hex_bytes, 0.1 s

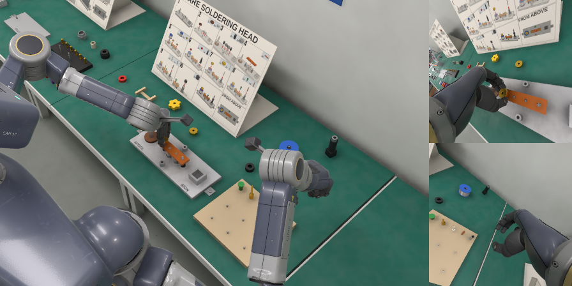R 193 905 653, 0 100 0, 74 0 67, 30, tips 15 24 124, 24 69 125, 6 69 125, -10 40 66, -22 39 59. L -152 1037 948, -1 100 0, -8 0 -100, 18, tips 15 -30 124, 24 -63 125, 6 -62 125, -10 -43 56, -22 -42 51. Base. Camera 1097, 0 74 67, 100 0 0

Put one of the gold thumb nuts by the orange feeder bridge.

800800800800800800AF28008008008008008008008008008008008008008008008008008007ED808A85F87800800800800800800800800800800800800800800800800800800
